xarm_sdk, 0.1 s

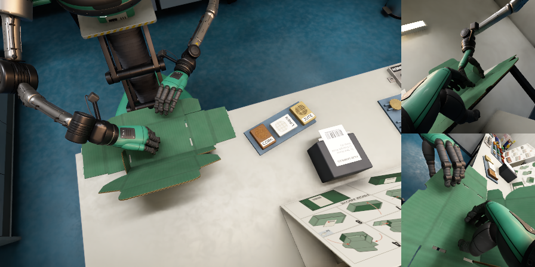R 525 -19 868, 1 0 -100, 11 99 0, 42, tips 15 18 124, 21 74 126, 4 77 126, -13 77 122, -27 78 109. L 414 75 864, 60 -48 -64, -50 41 -77, 59, tips 15 -10 125, 21 -84 126, 4 -84 125, -13 -85 121, -27 -87 109. Base. Camera 844 94 1565, -39 10 -92, 29 96 -2
right.set_servo_cartesian([525.3, -19.0, 867.7, -180.0, 0.6, 173.7])
right.set_gripper_position(374)
right.move_thumb(14.7, 17.9, 124.1)
right.move_index(21.0, 73.7, 125.6)
right.move_middle(4.0, 76.7, 125.6)
right.move_ring(-12.8, 76.5, 121.6)
right.move_little(-27.5, 77.7, 109.4)
left.set_servo_cartesian([414.3, 74.7, 864.2, -130.0, 0.4, -128.7])
left.set_gripper_position(526)
left.move_thumb(15.2, -9.6, 124.6)
left.move_index(20.9, -84.2, 125.7)
left.move_middle(3.8, -83.9, 125.2)
left.move_ring(-12.5, -84.6, 121.4)
left.move_little(-27.2, -86.9, 109.0)
base.move(0.0, 0.0, 0.0)

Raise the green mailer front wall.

right.set_servo_cartesian([524.6, -20.3, 855.0, -178.4, 0.2, 173.7])
right.set_gripper_position(431)
right.move_thumb(14.8, 17.8, 124.1)
right.move_index(21.9, 85.7, 126.6)
right.move_middle(3.9, 76.8, 126.5)
right.move_little(-27.4, 77.9, 109.4)
left.set_servo_cartesian([417.2, 75.3, 862.9, -130.0, 0.3, -128.8])
left.set_gripper_position(525)
left.move_thumb(15.4, -9.6, 124.5)
left.move_middle(3.8, -84.0, 125.9)
left.move_ring(-12.6, -84.4, 121.4)
left.move_little(-27.1, -86.8, 109.0)
base.move(0.0, 0.1, 0.0)
